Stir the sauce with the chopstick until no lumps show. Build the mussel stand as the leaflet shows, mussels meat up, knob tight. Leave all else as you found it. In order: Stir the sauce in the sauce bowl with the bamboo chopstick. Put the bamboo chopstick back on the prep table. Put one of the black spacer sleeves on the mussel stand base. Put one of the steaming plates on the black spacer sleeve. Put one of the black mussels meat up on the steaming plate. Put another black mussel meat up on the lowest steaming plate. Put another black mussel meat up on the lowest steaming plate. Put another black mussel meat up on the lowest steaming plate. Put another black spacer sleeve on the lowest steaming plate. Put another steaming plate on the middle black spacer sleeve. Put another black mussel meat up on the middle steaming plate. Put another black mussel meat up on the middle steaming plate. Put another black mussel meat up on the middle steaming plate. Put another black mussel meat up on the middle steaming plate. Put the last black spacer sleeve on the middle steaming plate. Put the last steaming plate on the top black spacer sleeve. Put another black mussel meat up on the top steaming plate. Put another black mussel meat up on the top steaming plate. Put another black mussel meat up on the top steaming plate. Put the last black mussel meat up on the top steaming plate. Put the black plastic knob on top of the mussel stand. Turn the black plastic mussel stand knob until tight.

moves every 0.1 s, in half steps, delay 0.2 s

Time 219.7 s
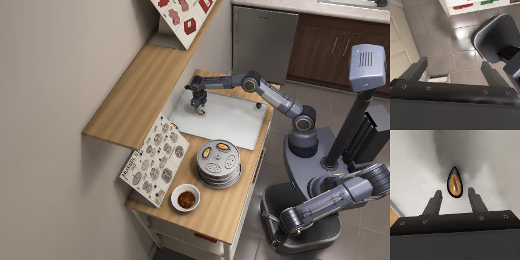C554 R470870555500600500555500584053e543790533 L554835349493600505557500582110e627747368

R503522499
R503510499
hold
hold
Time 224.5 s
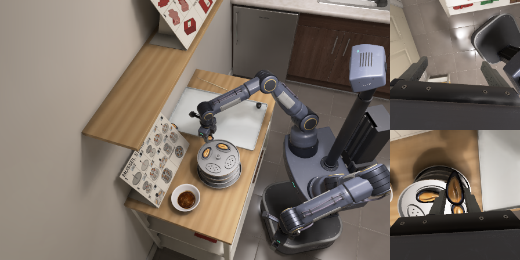C554 R484833472500600500548500588036e555762502 L554835348493600505557500582110e627747368

R520480394498496499500
R520492398498496499500
R517520408500496500500
R513546428500496500500
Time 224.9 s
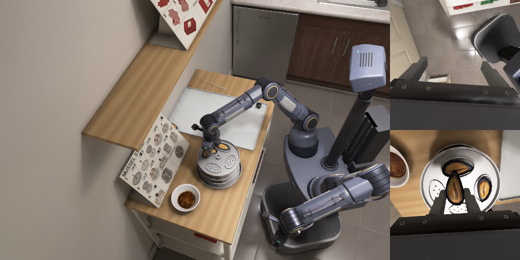C554 R488829448500600500545500589036e554763490 L554835348493600505557500582110e627747368

R508552462
R504546488
R502536501
R502526501499500502513
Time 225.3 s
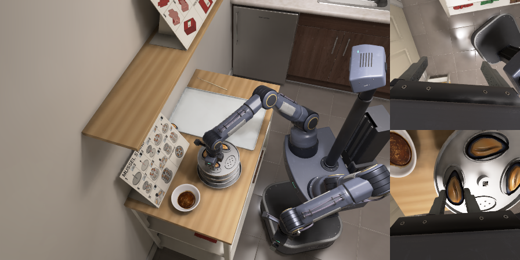C554 R490838438500600500544500590036e551766484 L554835348493600505557500582110e627747368

R502512501
hold
hold
hold
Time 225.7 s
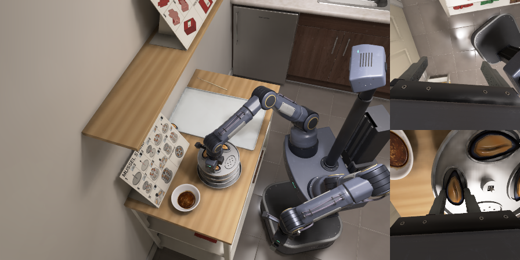C554 R490843437500600500544500590048e551767484 L554835348493600505557500582110e627747368

hold
hold
hold
hold
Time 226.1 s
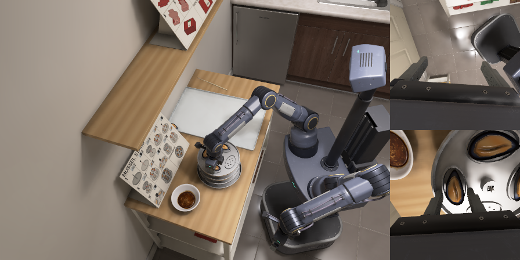C554 R490843438500600500544500590049e551767484 L554835348493600505557500582110e627747368

hold
R500498504
hold
hold
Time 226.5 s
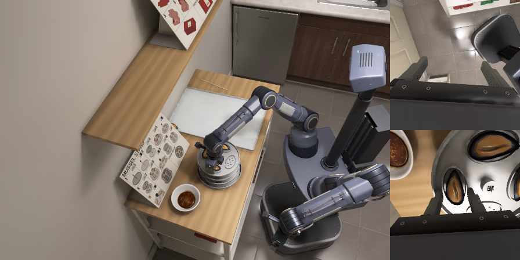C554 R490843438500600500544500590049e551767484 L554835348493600505557500582110e627747368

hold
R504486502
R503472504
R498454517503498504500
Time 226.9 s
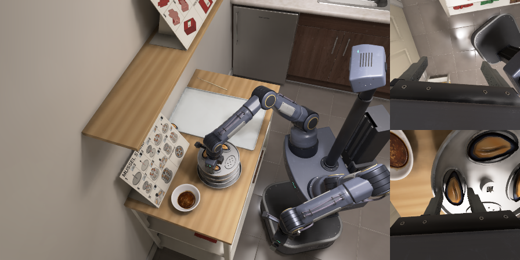C554 R489842438500600500544500590049e551766484 L554835348493600505557500582110e627747368

R490446538505498507500
R482460567505500512500
R474484592505498516500
R470502604507498517500
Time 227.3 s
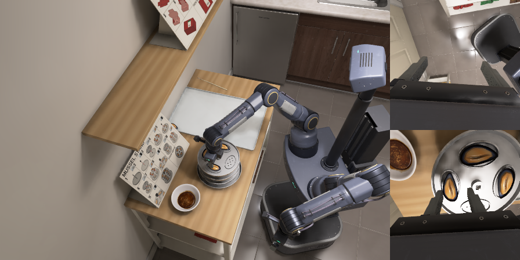C554 R487833446495600503543500590049e554762488 L554835348493600505557500582110e627747368

R470510604506498514500
R470514604507498513500e509494549
R471514602507498513500
R472512600506498514500
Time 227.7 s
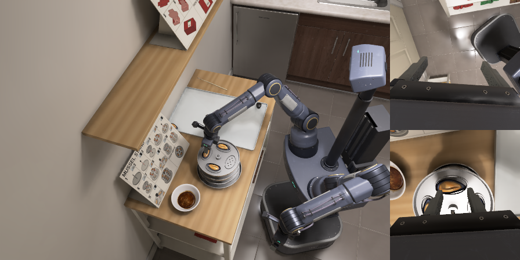C554 R480835468484598507541500591049e558759499 L554835348493600505557500582110e627747368

R473512603506498514500
R474512601504498513500
R470514599506498514500
R461514599506498514500
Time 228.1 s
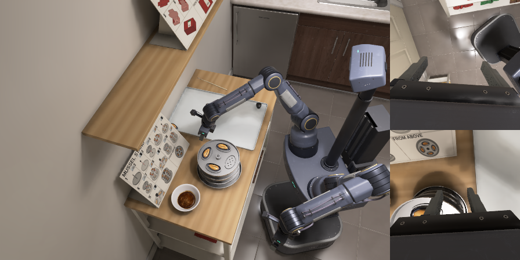C554 R475837487475596511540500592049e560758506 L554835348493600505557500582110e627747368

R453514593506498514492
R441512587506500514500
R430512577506498514479
R420514565506498514500
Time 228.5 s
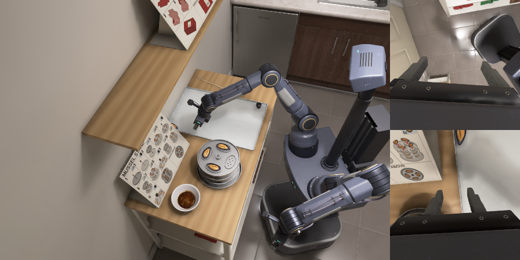C554 R465841508465592515539500592049e560760512 L554835349493600505557500582110e627747368

R414514555506498514471
R407514547505498516500
R406516540505498516485
R410528537507498517500
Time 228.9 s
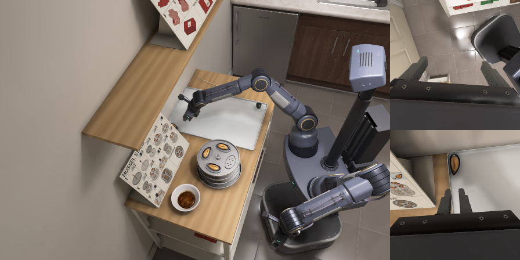C554 R444845523454587518537500593014e547772515 L553835349493600505557500582110e627747368

R414540533506498519500
R434552525507498517500
R453560517506498514500
R475550505504498511500
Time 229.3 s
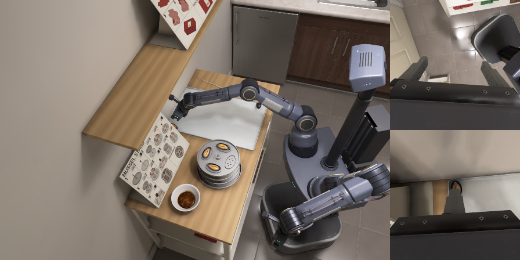C554 R428851530445581521536500593000e538785515 L553835349493600505557500582110e627747368

R493530501501500507500
R501514498
hold
hold
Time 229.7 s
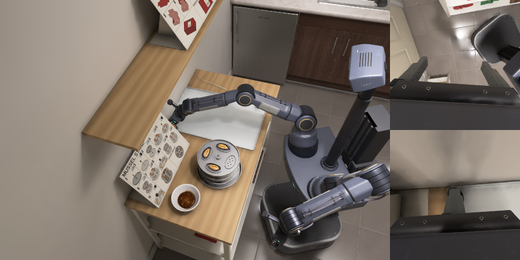C554 R423861532440577523535500594000e534794514 L554835349493600505557500582110e627747368

hold
hold
hold
hold
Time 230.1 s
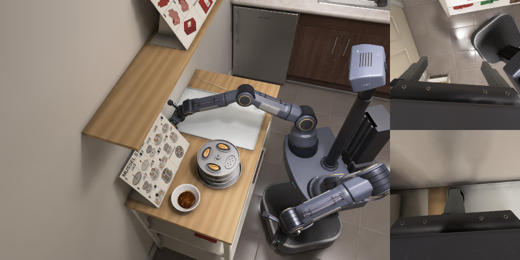C554 R423861532440577523535500594000e533794514 L554835349493600505557500582110e627747368

hold
R502506501
R504516502
R504526502
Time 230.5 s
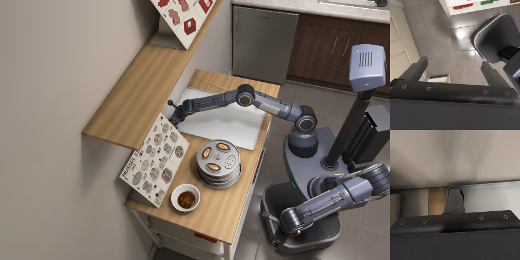C554 R423861531440577523535500594000e533794514 L554835349493600505557500582110e627747368

R504530502
R504526502
R504516502
R503510499
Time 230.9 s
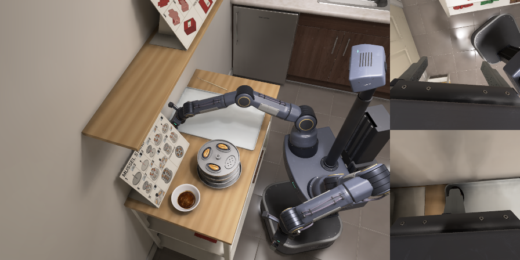C554 R423868532440577523535500594000e533796514 L554835349493600505557500582110e627747368

R503510499
R510506503
R519500507
R527498509
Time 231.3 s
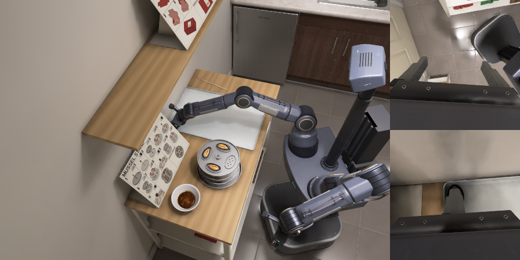C554 R423870532440577523535500594000e532798514 L554835349493600505557500582110e627747368

R529498510
R529498510
R529498510e513480513
R526498511
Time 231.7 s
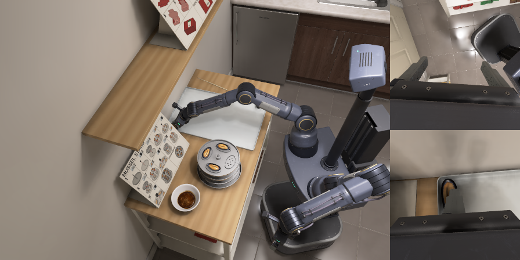C554 R429870534440577523535500594000e535792515 L554835349493600505557500582110e627747368

R522496509
R515490505
R505482503
R502470501
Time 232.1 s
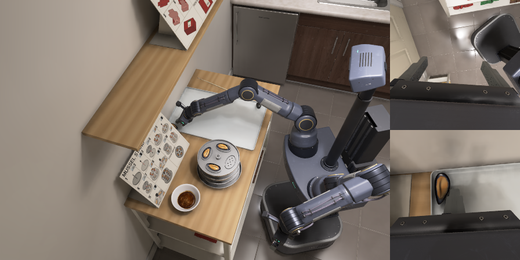C554 R434870536440577523535500594000e538787518 L554835349493600505557500582110e627747368

R502460501
R501464498
R503476499
hold
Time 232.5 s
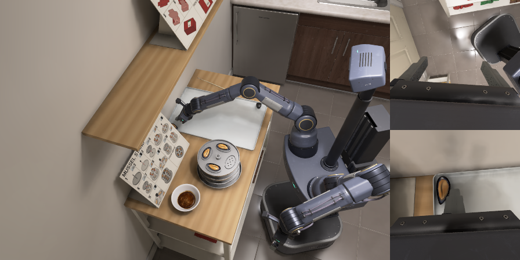C554 R434863536440577523535500594000e540784518 L554835349493600505557500582110e627747368

R502494501
hold
hold
R493504496
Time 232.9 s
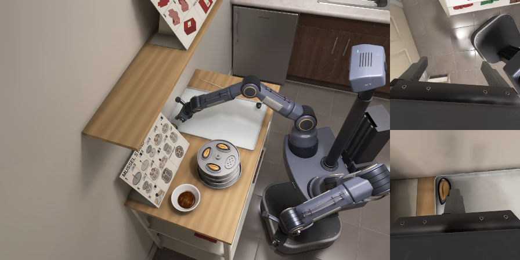C554 R434862536440577522535500594000e540784518 L554835349493600505557500582110e627747368

R479510492
R462518486
R454520481
R463520484
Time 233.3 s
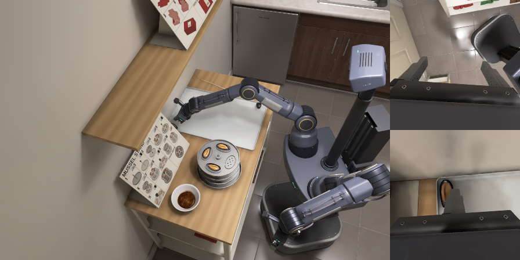C554 R430863535440577523535500594000e538786518 L554835349493600505557500582110e627747368

R479516492
R492514498
R498516499
R500514500
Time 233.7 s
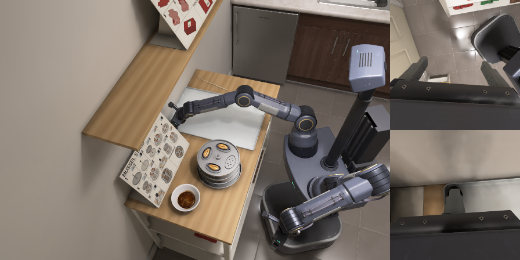C554 R423868532440577522535500594000e532798515 L554835349493600505557500582110e628747368

R503512499
hold
R503502499
hold
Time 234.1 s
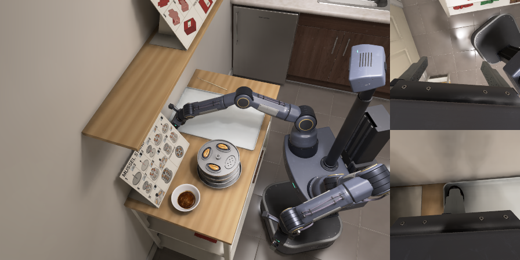C554 R423870532440577523535500594000e532799515 L554835349493600505557500582110e627747368

hold
R510502503
R517502506
R522502509
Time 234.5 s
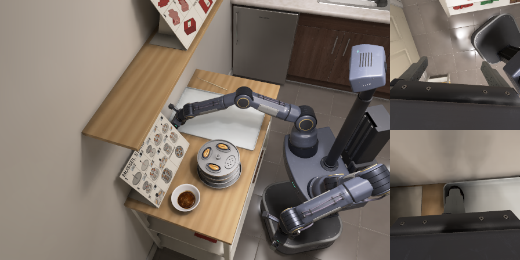C554 R423871532440576523535500594000e532799515 L554835349493600505557500582110e627747368

R525504508
R525504508
R527504509
R526504511
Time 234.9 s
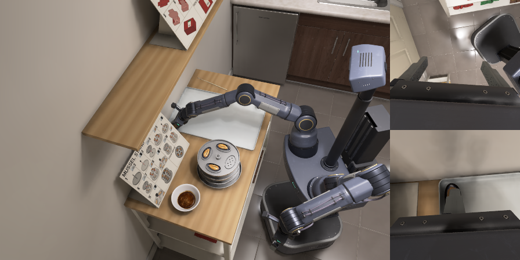C554 R427870534439576522535500594000e534793516 L554835348493600505557500582110e627747368

R526504511
R524504510
R521502508
R514496507
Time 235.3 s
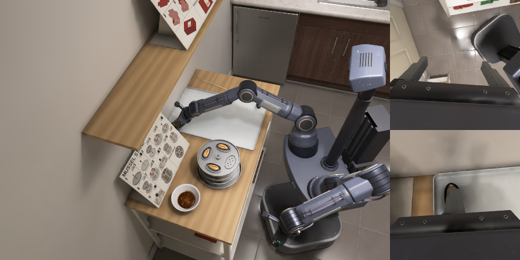C554 R431870536439576522535500594000e536790517 L554835348493600505557500582110e627747368

R507486504
R504470502
R503458499
R501464498
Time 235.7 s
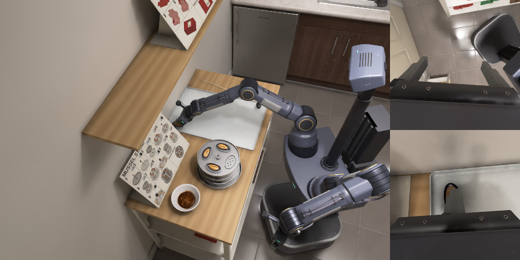C554 R433869537440577523535500594000e538788518 L553835349493600505557500582110e627747368

R501474498
hold
hold
hold
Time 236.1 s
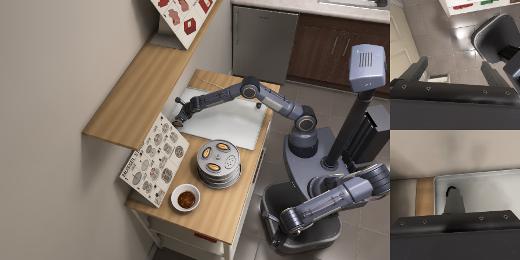C554 R433862537440577523535500594000e540784518 L554835349493600505557500582110e627747368

R502498501
R502498501500500500512
R501500498499502497500
R499502497498506495540
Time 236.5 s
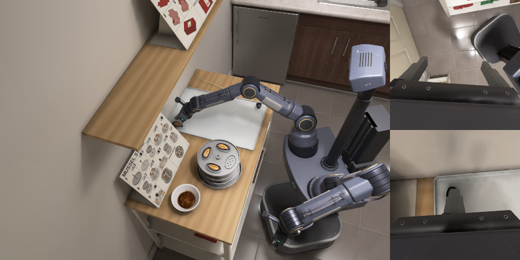C554 R433862537440577523535500594000e540784518 L554835349493600505557500582110e627747368

R495504497496510491540
R495506497495514488540
R497506496496512491540
R498502495496508494528
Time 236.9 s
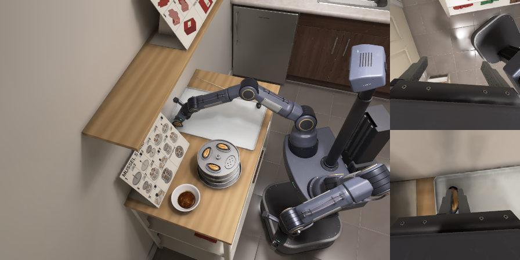C554 R432864536447581524542500591025e537789517 L554835349493600505557500582110e627747368

hold
hold
hold
R500508500
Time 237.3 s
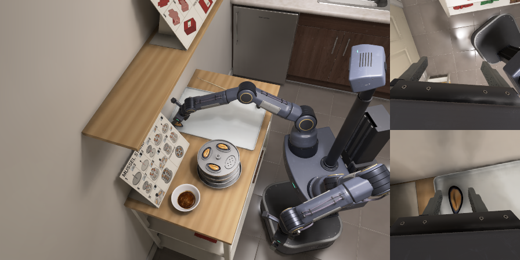C554 R431864536450583525545500589053e535791516 L554835349493600505557500582110e627747368

R499520502500502500500
R499530502
R500534500
R502532501
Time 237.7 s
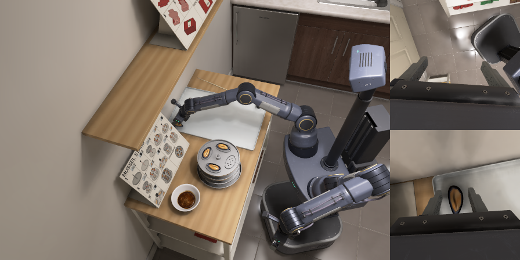C554 R431867536450583525546500589053e535792515 L554835349493600505557500582110e627747368

R502522501
R503512499
hold
hold
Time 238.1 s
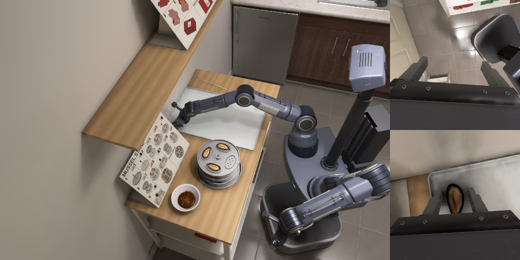C554 R431874536450583525546500589053e533796515 L554835349493600505557500582110e627747368

R502498501502500501480
hold
R503498499500500500500
hold
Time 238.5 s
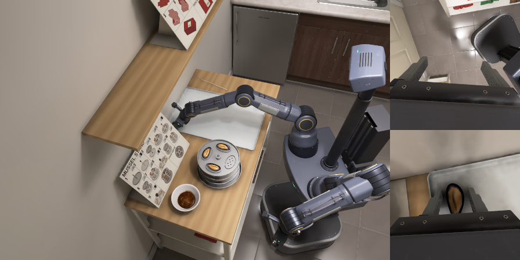C554 R431874536450583526546500589049e533796515 L554835349493600505557500582110e627747368

hold
hold
R502496501500500500496
R502490501
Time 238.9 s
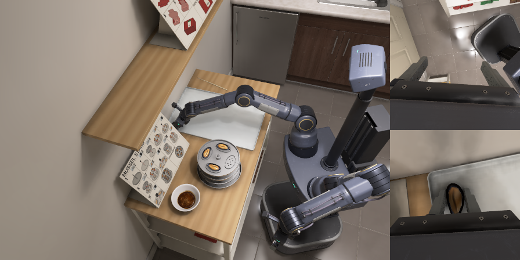C554 R431874536450583526546500589036e533796515 L554835349493600505557500582110e627747368

R503484499
R503472499
R503466499
R502470501
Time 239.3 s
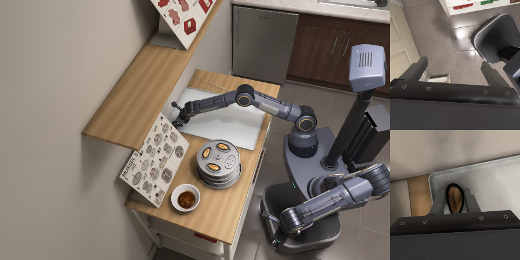C554 R431871536450583526546500589036e534794515 L554835349493600505557500582110e627747368

R502480501
R502488501
hold
hold
